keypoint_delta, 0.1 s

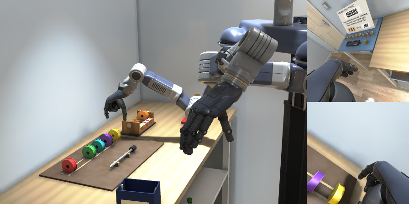R -187 566 1709, 0 100 0, -91 0 42, 50, tips 14 2 125, 15 91 125, 6 44 74, -10 40 66, -22 39 59. L 112 343 842, 0 100 0, 92 0 39, 96, tips 15 12 123, 21 -106 124, 4 -106 125, -13 -107 122, -28 -104 102. Base. Camera 682, -1 28 96, 100 3 0

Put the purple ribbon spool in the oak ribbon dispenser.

R476501457496501502504501498t500500500i500500500m500500500r500500500l500500500 L500500500500500500500500500 B500500500
